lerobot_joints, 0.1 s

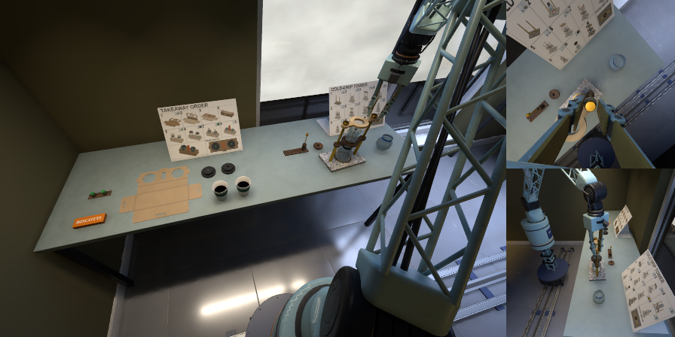R joints 40 47 77 0 56 -169, 736 -587 300, 0 0 -100, -78 -63 0, 36. Torso joints 220. Base. Camera 56 191 847, 64 -16 -75, -24 -97 0
{"j1.pos": 39.8, "j2.pos": 46.5, "j3.pos": 77.4, "j4.pos": 0.1, "j5.pos": 56.0, "j6.pos": -169.0, "grip.pos": 21, "t1.pos": 220.1, "forward.pos": 0.0, "left.pos": 0.0, "turn_left.pos": 0.0}

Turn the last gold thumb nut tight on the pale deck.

{"j1.pos": 39.8, "j2.pos": 46.5, "j3.pos": 77.4, "j4.pos": 0.1, "j5.pos": 56.0, "j6.pos": -168.6, "grip.pos": 0, "t1.pos": 220.1, "forward.pos": 0.0, "left.pos": 0.1, "turn_left.pos": 0.0}
